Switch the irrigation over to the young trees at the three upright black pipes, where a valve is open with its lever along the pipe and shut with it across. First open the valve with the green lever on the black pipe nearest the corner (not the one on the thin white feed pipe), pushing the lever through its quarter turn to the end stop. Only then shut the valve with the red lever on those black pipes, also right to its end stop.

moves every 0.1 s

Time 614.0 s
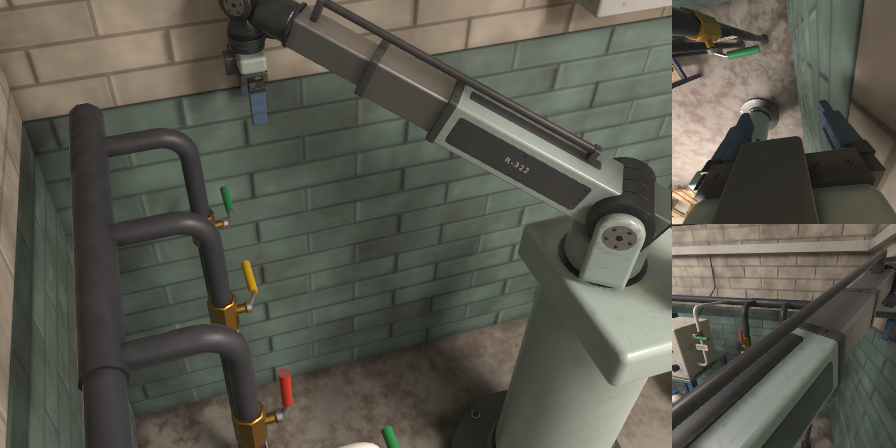C543 R457687536500600500471500596094e479639528

R500500500500500500460
R499507497500499504460
R499519492501498510460
R499527489501498515500
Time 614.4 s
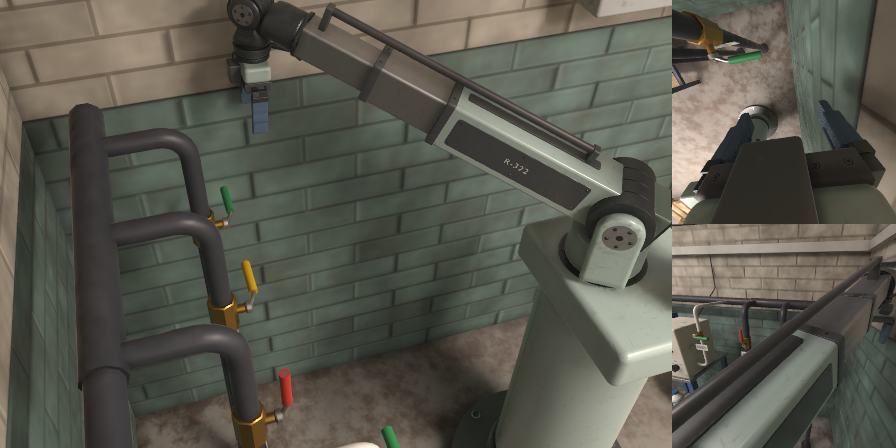C543 R457693534490600501470496595090e482643527

R498529488501498517500
R498528488501498518460
R498527488501497518460
R498528488501497518460
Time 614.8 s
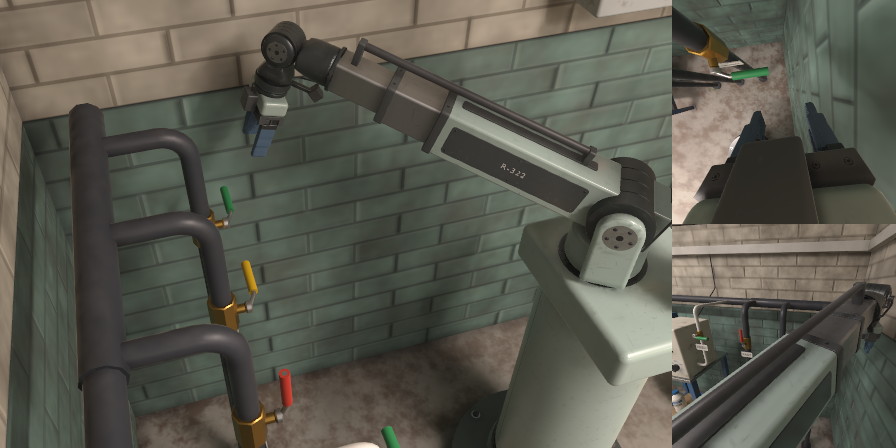C543 R456705529465594501468487594054e497657521

R498527488501497518460
R498527488501498519460
R498527488501498518460
R496527488501497518500
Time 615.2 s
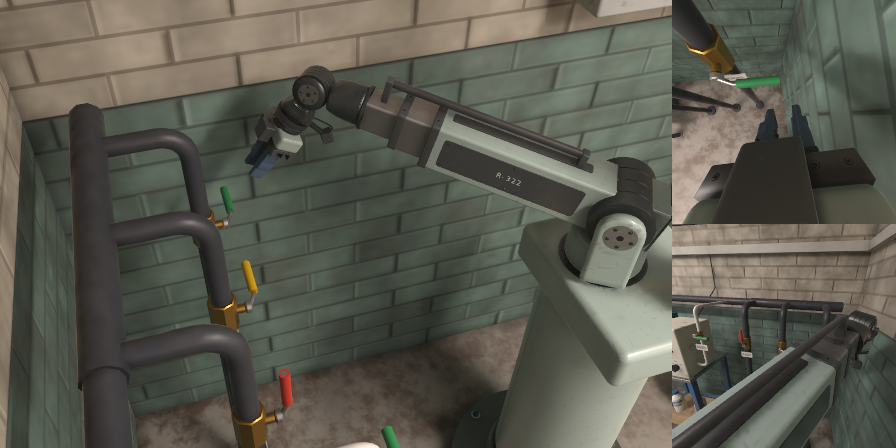C543 R455717523441581501470477593018e510674516

R494526489501497518500
R490524490501498518500
R486524490501497518500
R481522492501497517500
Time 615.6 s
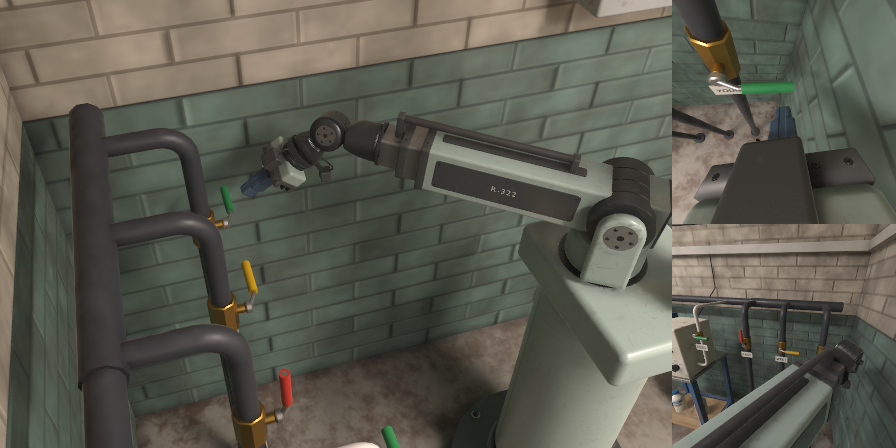C543 R451727519424565499473469591000e518691512

R477519494501498516500
R477516496500498512500
R480512498500499506500
R487507499
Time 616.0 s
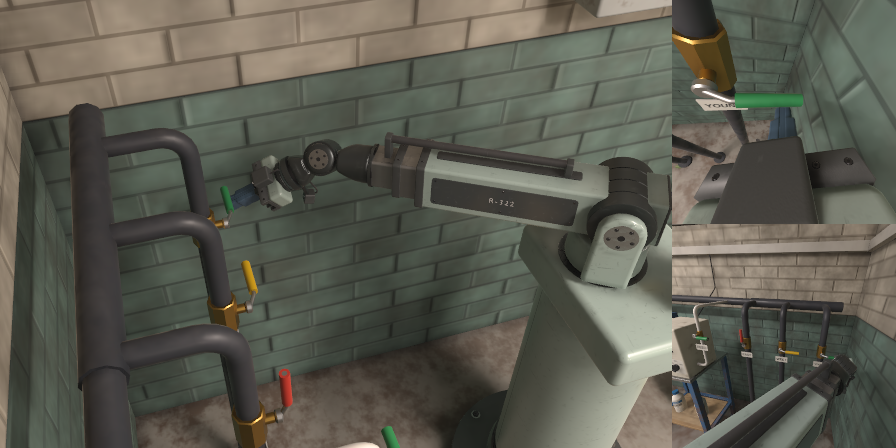C543 R440734517414550497476464590000e515704512

R495503499500500501500
R500500500
hold
hold
R500496501502499500500
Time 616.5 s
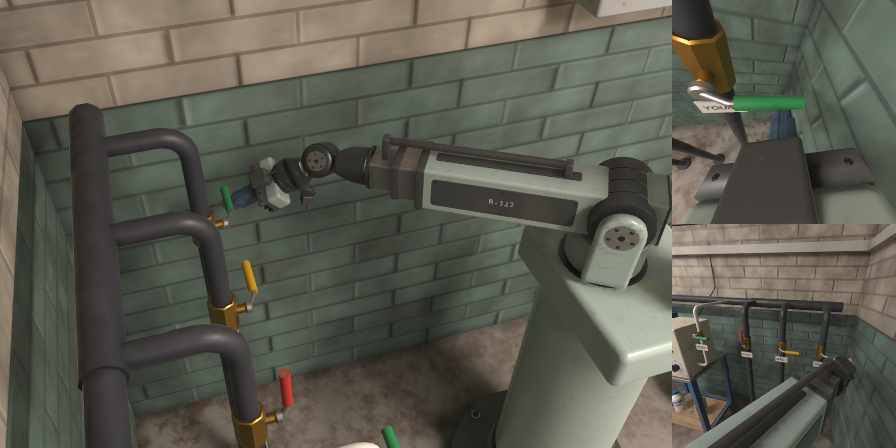C543 R440734517413550497477464590000e514705512

R500490501504498500500
R500483501508496500500
R500477501512493500500
R501470499514491501500
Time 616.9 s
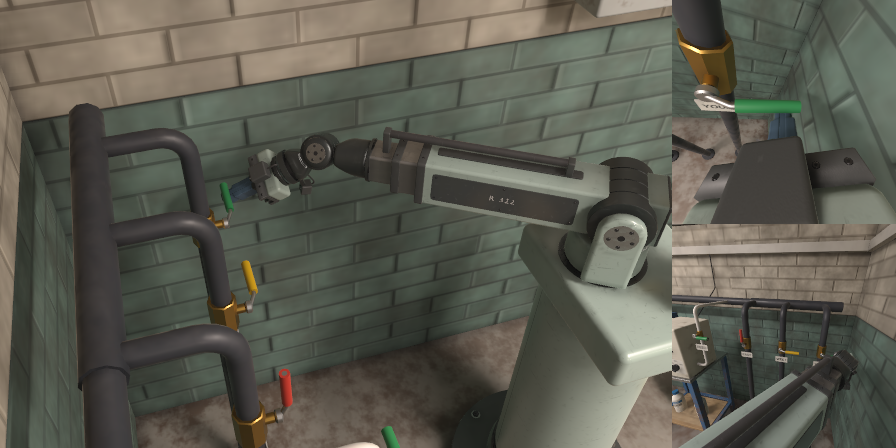C543 R440728518414551498471454584000e514699512

R501468496515491501500
R502469491516491502500
R502470487516491502500
R502472483516491501500
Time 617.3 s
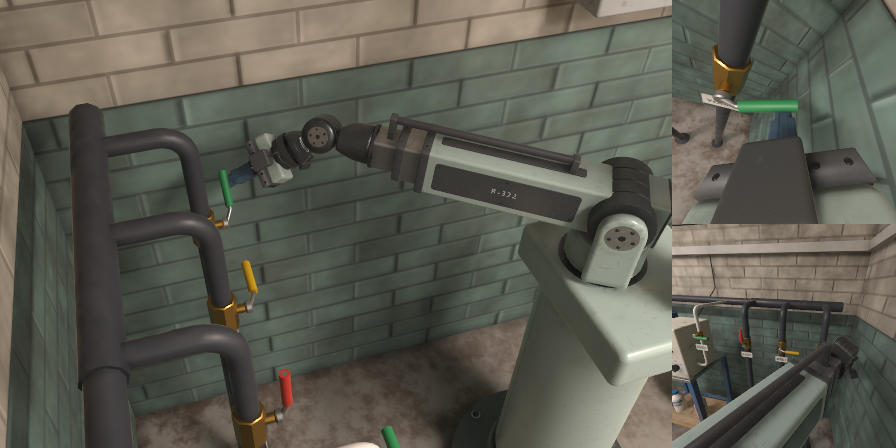C543 R441717515414551498461437567000e515690509

R502474480515491502500
R502478477514491502500
R502483476514491502500
R501487477511492502500
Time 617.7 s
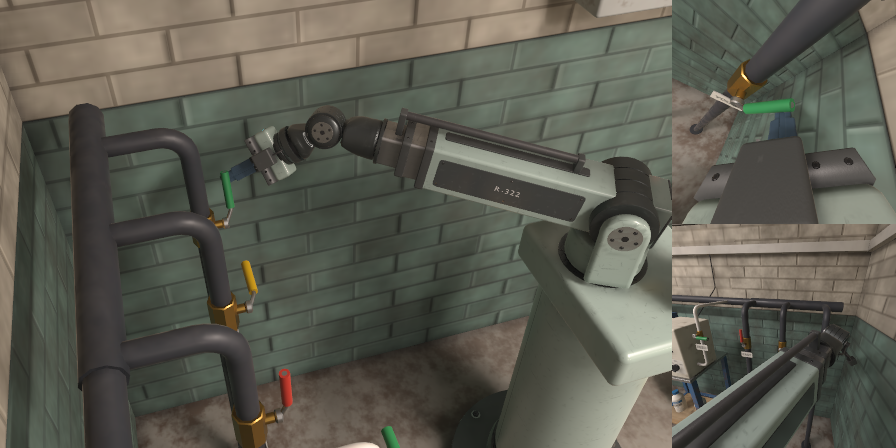C543 R443708507414551498454424545000e517683502

R500491480508494501500
R500494483505496501500
R500496484
R499497488501498501500
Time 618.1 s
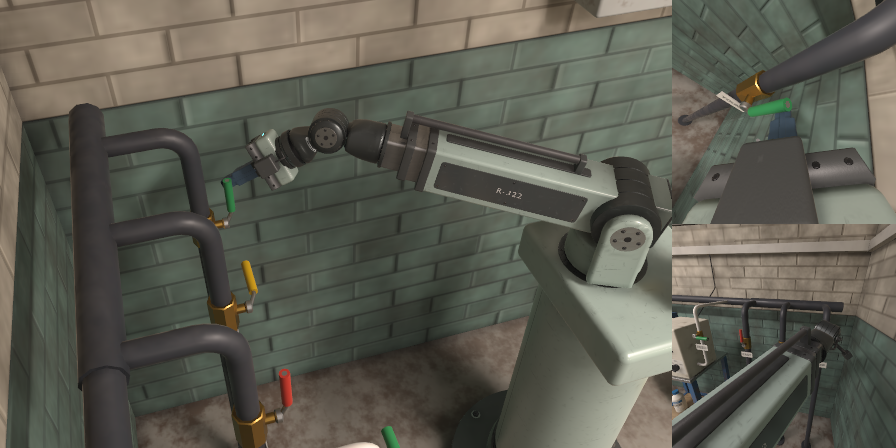C543 R444706502414551499452419535000e518681498

R499498490
hold
hold
R500494497
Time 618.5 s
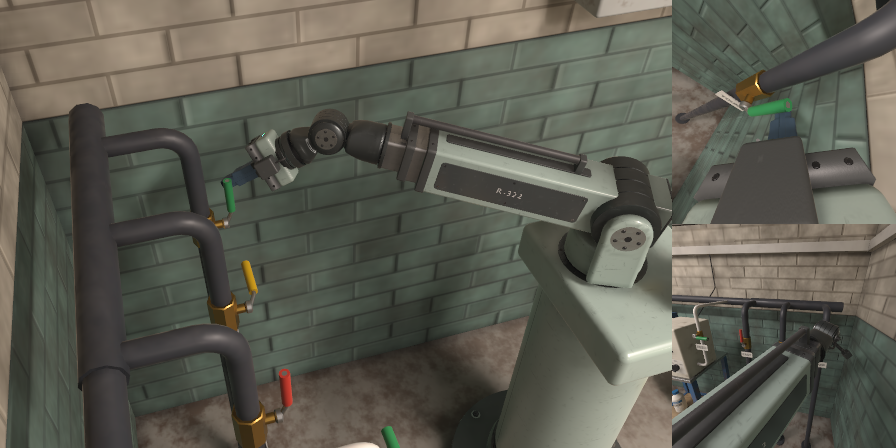C543 R444706502414551500452419533000e518681497

R502489503
R507477504498497501500
R511472503498496499500
R514469497499495497500
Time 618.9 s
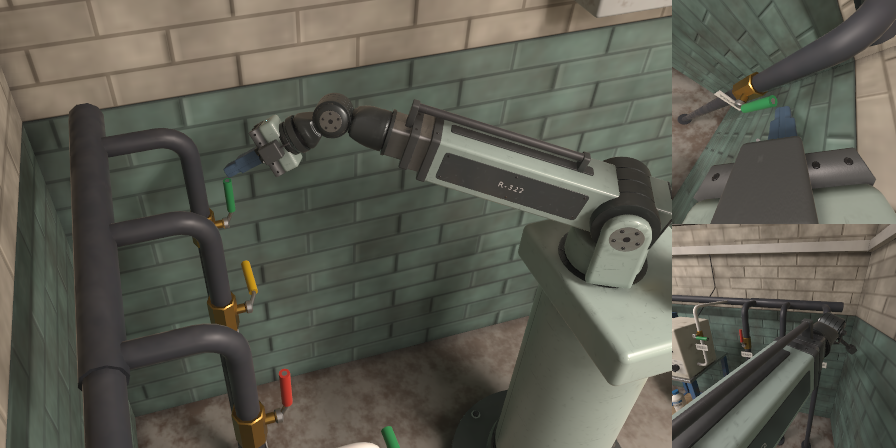C543 R447698503414551496450420533000e520675500

R514472489499495496500
R514481475499494496500
R514490463499493496500
R515497453500492495500
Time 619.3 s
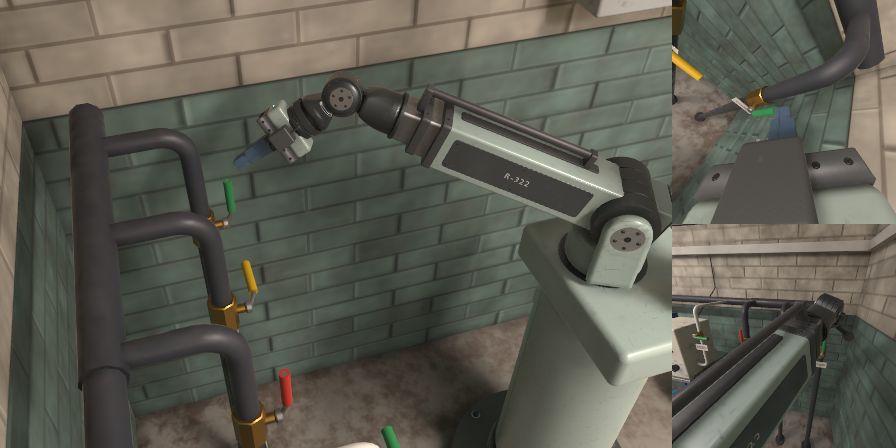C543 R453690495418556489444423530000e524665496

R516500447500491494500
R516502444499490494500
R516502444499490494500
R516501445499491494500
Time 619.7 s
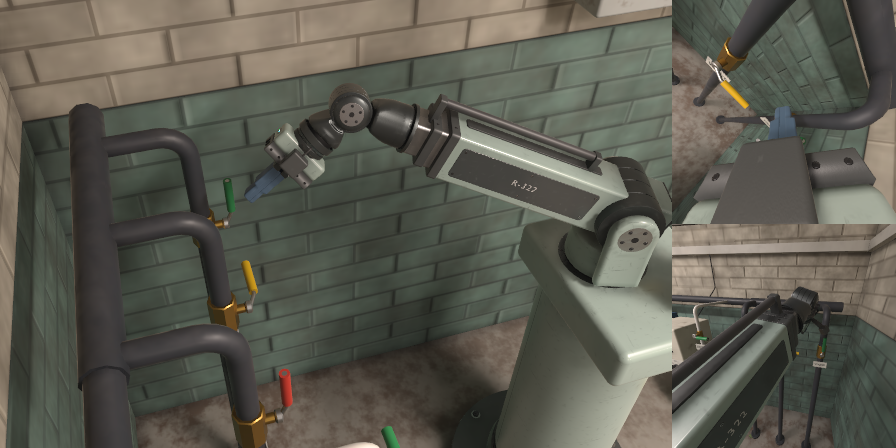C543 R460690470426563477433429521000e526662482

R516501444499491493500
R516501445499490494500
R516501444499491494500
R516501444499493495500
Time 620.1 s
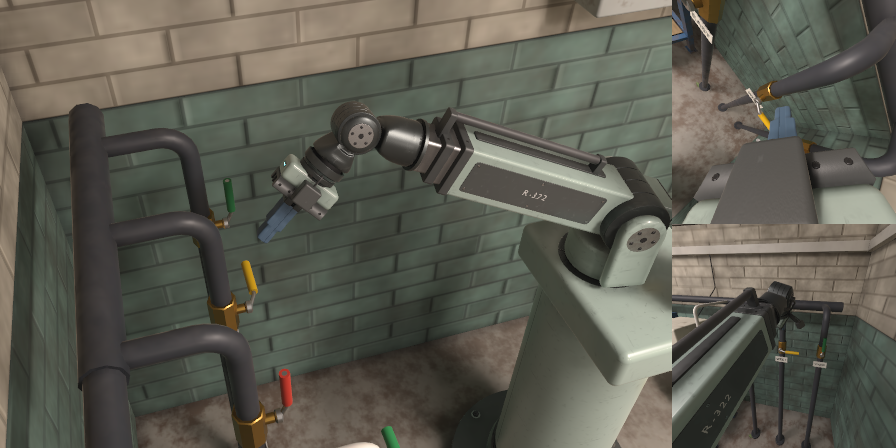C543 R468690445436570467424436512000e527660467

R515500446499496497500
R515500446499498499500
R514500446
R514500447
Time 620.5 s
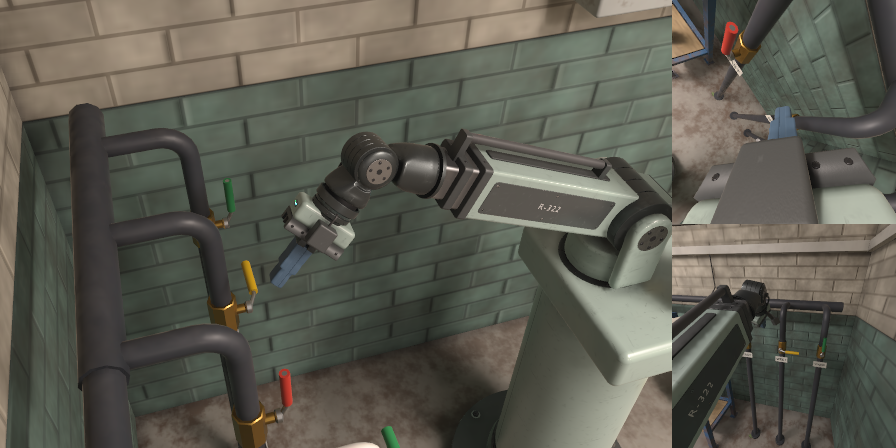C543 R474690422439571465422438510000e531659449

R514500446
R515500446
R514500447
R513501450
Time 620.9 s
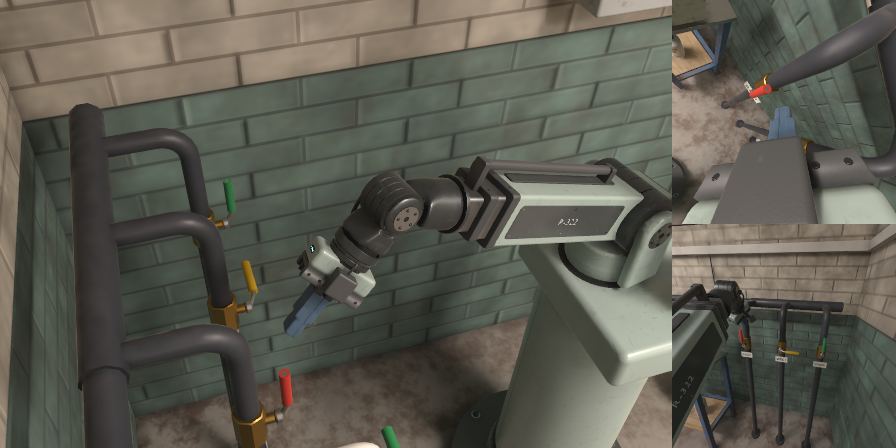C543 R481690399439571465422438510000e536659430

R511504454
R505511465
R499519475
R493527487
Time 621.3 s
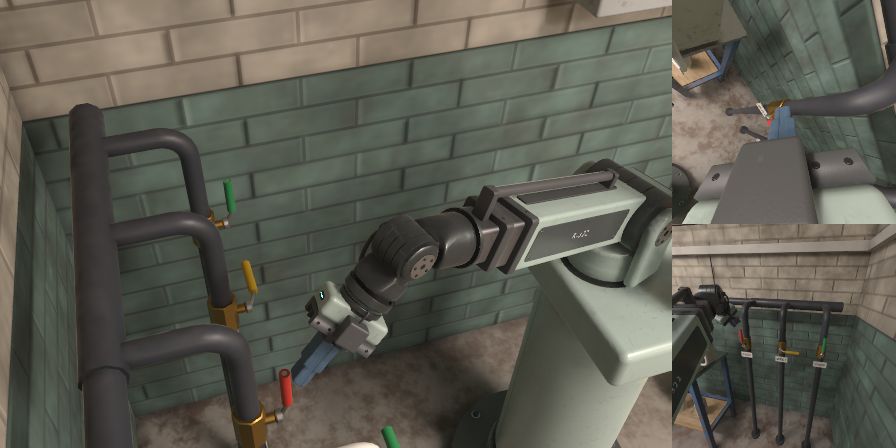C543 R483695383439571465422438510000e537663417

R489531496
R490527501
R492520502
R496510502
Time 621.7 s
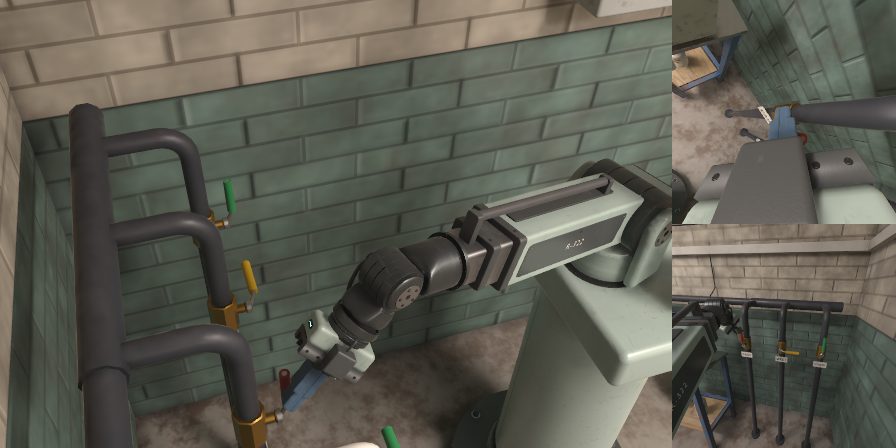C543 R479706382439571464422438510000e534672416

R499503501
hold
hold
R498499506498503499500
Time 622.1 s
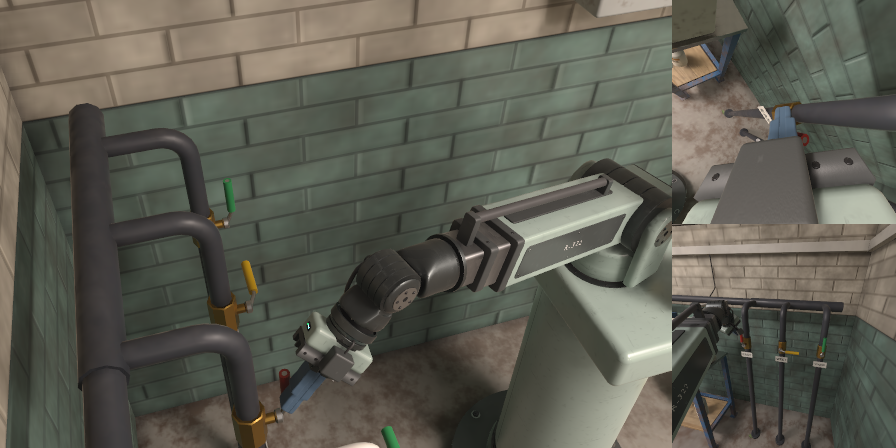C543 R479707382439571464422438510000e533673417

R496498513495506497500
R492498519492509495500
R488499522490512494500
R486501523489513494500
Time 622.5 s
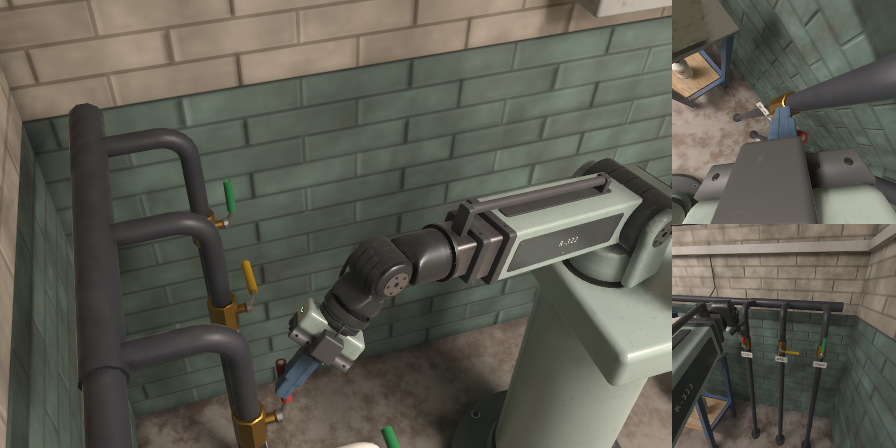C543 R476707389440571464420445526000e531672422

R484503524489513494500
R485507523489513494500
R486510523489514493500
R489513521489513493500
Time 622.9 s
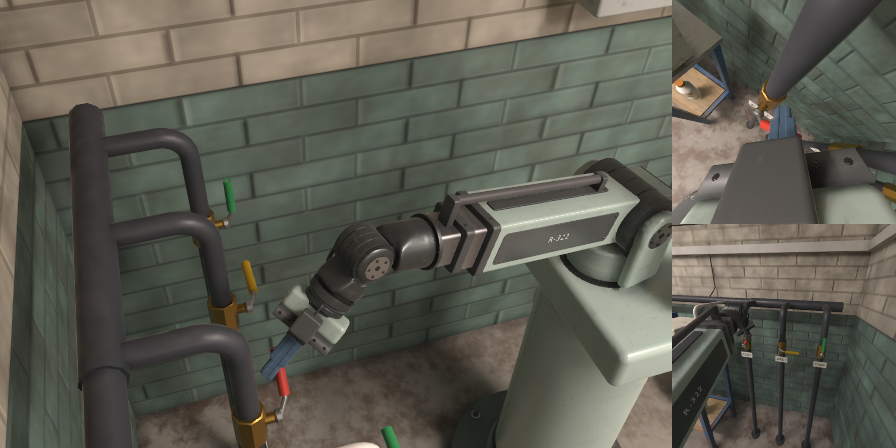C543 R471709398439571464423459549000e527674430

R490516521489514493500
R492519519489514493500
R494521517489513493500
R495524515489513493500
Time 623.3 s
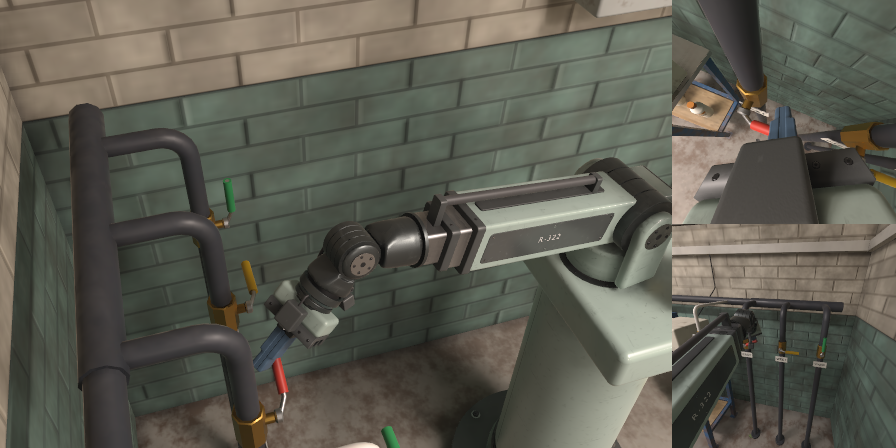C543 R467715404439571463430474567000e524680436

R496524512490513494500
R497521508493511495500
R498519505495508496500
R499516503496505497500
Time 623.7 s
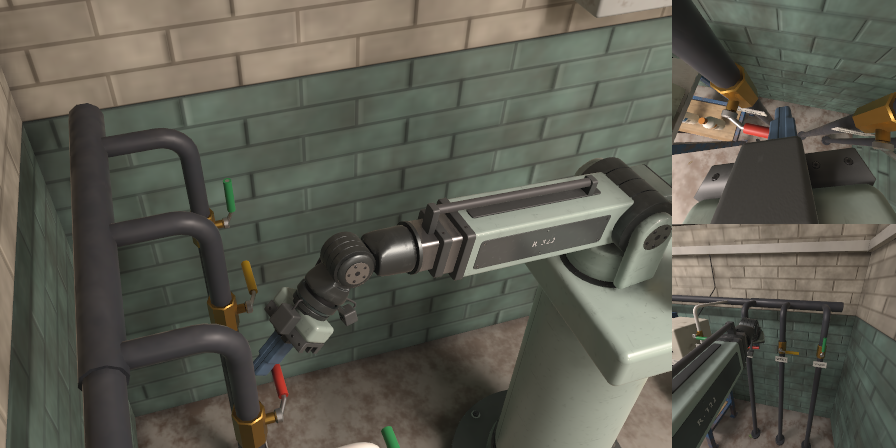C543 R466724408439570464442491581000e524687438

R500513502498503498500
R501512501
hold
hold
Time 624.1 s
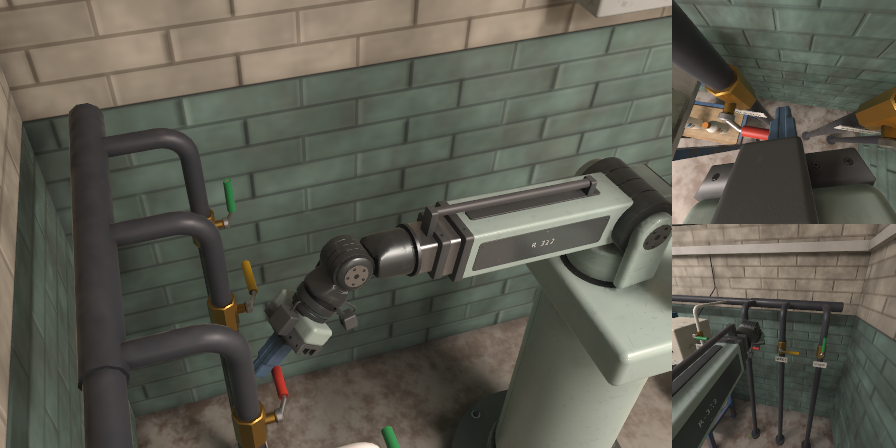C543 R465725408438570463444494583000e523688439

hold
R504502502501500498540
R506492503501500498540
R512478507503500496540
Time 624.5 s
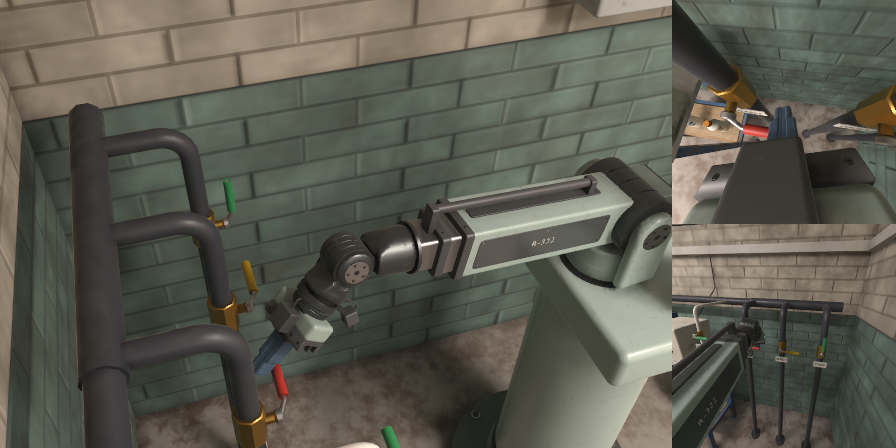C543 R466723409440571464444494583004e524687439

R516467509504500494540
R518461510505500492540
R519461511506500490540
R518463511506500491540
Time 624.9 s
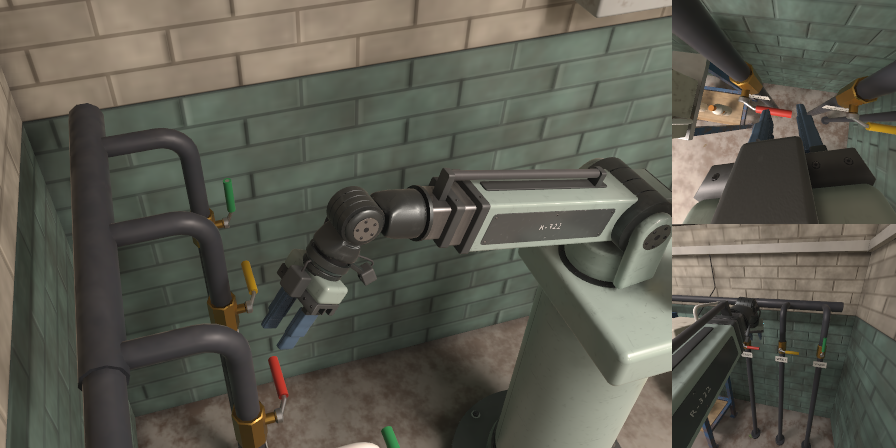C543 R475706414449581470444495582040e526670440

R515468509504500492540
R512475507503500494540
R508482505502500496540
R505490503501500498500
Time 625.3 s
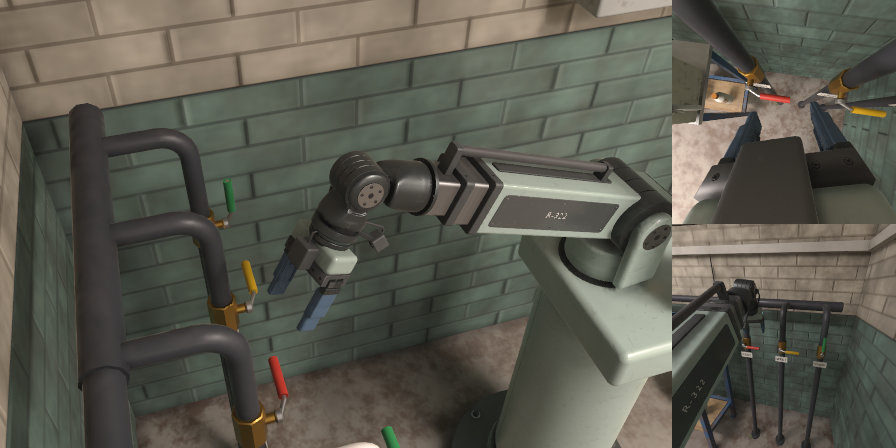C543 R479697417455586474443496582071e526657440

hold
hold
hold
hold
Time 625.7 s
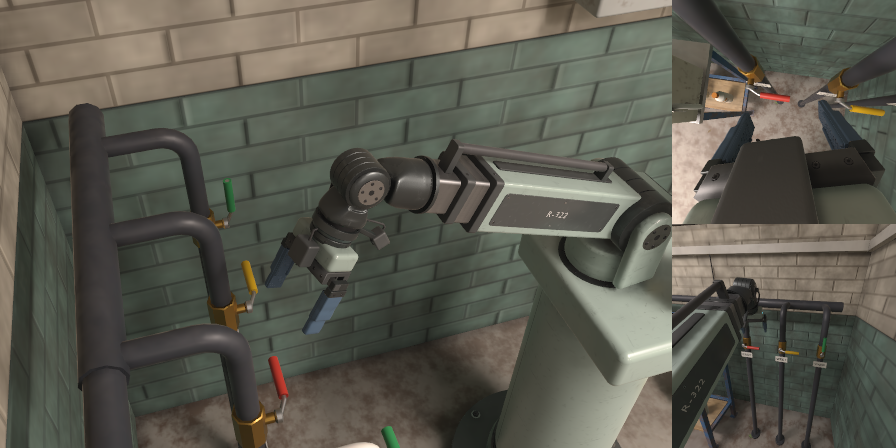C543 R479696417456586474443496582093e526657440

hold
hold
hold
hold
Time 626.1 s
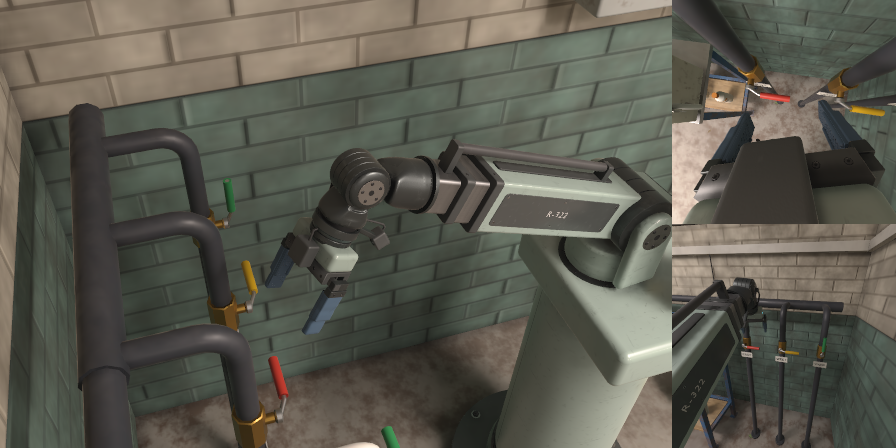C543 R479696417456586474443496582093e526657440

hold
hold
hold
hold
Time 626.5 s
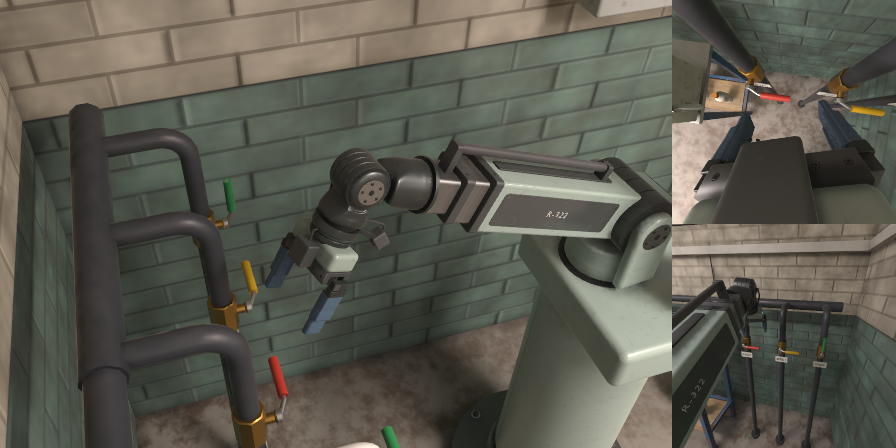C543 R479696417456586474443496582093e526657440

done
